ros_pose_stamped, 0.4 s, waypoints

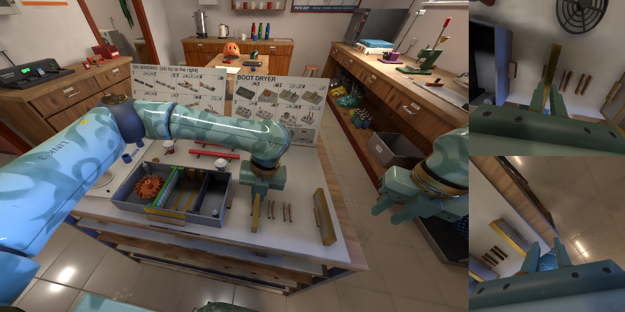R 385 -311 139, 0 0 -100, -42 -91 0, 28. L 415 -11 89, -1 0 -100, 0 -100 0, 14. Base. Camera 156 14 495, 71 12 -70, 17 -98 0
right_pose: {position: {x: 0.3847, y: -0.3105, z: 0.1386}, orientation: {x: -0.977, y: 0.214, z: -0.001, w: 0.000}}
right_gripper: {position: 0.0278}
left_pose: {position: {x: 0.4149, y: -0.0112, z: 0.0886}, orientation: {x: -1.000, y: 0.000, z: 0.003, w: 0.002}}
left_gripper: {position: 0.0135}
base: {forward: 0.0000, left: 0.0000, turn_left: 0.000}

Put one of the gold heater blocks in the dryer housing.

right_pose: {position: {x: 0.3849, y: -0.3104, z: 0.1384}, orientation: {x: -0.977, y: 0.214, z: -0.001, w: 0.000}}
left_pose: {position: {x: 0.4153, y: -0.0115, z: 0.0533}, orientation: {x: -1.000, y: 0.000, z: -0.002, w: -0.001}}
left_gripper: {position: 0.0298}
